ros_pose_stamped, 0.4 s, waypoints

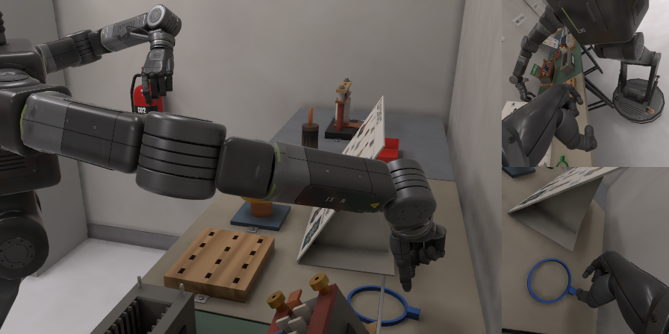R 555 -530 973, 8 -10 -99, 80 59 0, 14, tips 15 27 124, 15 67 126, 6 44 74, -9 40 66, -21 39 60. L 339 170 1152, 0 0 -100, 51 86 0, 30, tips 16 -16 107, 16 -78 108, 6 -43 74, -10 -40 66, -21 -39 59. Base. Camera 18 -1015 1430, 42 84 -36, 89 -45 -1
right_pose: {position: {x: 0.5549, y: -0.5298, z: 0.9733}, orientation: {x: 0.450, y: 0.891, z: -0.026, w: 0.056}}
right_gripper: {position: 0.0136}
right_thumb: {thumb_x: 0.0148, thumb_y: 0.0267, thumb_z: 0.1244}
right_index: {index_x: 0.0149, index_y: 0.0671, index_z: 0.1257}
right_middle: {middle_x: 0.0058, middle_y: 0.0437, middle_z: 0.0740}
right_ring: {ring_x: -0.0095, ring_y: 0.0402, ring_z: 0.0657}
right_little: {little_x: -0.0214, little_y: 0.0393, little_z: 0.0596}
left_pose: {position: {x: 0.3391, y: 0.1701, z: 1.1518}, orientation: {x: -0.266, y: -0.964, z: 0.000, w: 0.000}}
left_gripper: {position: 0.0295}
left_thumb: {thumb_x: 0.0162, thumb_y: -0.0163, thumb_z: 0.1069}
left_index: {index_x: 0.0165, index_y: -0.0781, index_z: 0.1078}
left_middle: {middle_x: 0.0061, middle_y: -0.0435, middle_z: 0.0740}
left_ring: {ring_x: -0.0097, ring_y: -0.0403, ring_z: 0.0661}
left_little: {little_x: -0.0214, little_y: -0.0389, little_z: 0.0594}
base: {forward: 0.0000, left: 0.0000, turn_left: 0.000}

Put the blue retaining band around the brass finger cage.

right_pose: {position: {x: 0.5572, y: -0.5427, z: 0.9567}, orientation: {x: 0.451, y: 0.890, z: -0.026, w: 0.059}}
right_gripper: {position: 0.0140}
right_thumb: {thumb_x: 0.0149, thumb_y: 0.0263, thumb_z: 0.1243}
right_index: {index_x: 0.0145, index_y: 0.0671, index_z: 0.1257}
right_middle: {middle_x: 0.0057, middle_y: 0.0437, middle_z: 0.0741}
right_ring: {ring_x: -0.0095, ring_y: 0.0394, ring_z: 0.0657}
right_little: {little_x: -0.0213, little_y: 0.0392, little_z: 0.0596}
left_pose: {position: {x: 0.3391, y: 0.1703, z: 1.1518}, orientation: {x: -0.263, y: -0.965, z: 0.004, w: 0.001}}
left_gripper: {position: 0.0297}
left_thumb: {thumb_x: 0.0162, thumb_y: -0.0161, thumb_z: 0.1069}
left_index: {index_x: 0.0165, index_y: -0.0782, index_z: 0.1078}
left_middle: {middle_x: 0.0061, middle_y: -0.0434, middle_z: 0.0732}
left_ring: {ring_x: -0.0097, ring_y: -0.0403, ring_z: 0.0662}
left_little: {little_x: -0.0215, little_y: -0.0389, little_z: 0.0598}
base: {forward: -0.0002, left: -0.0004, turn_left: 0.000}
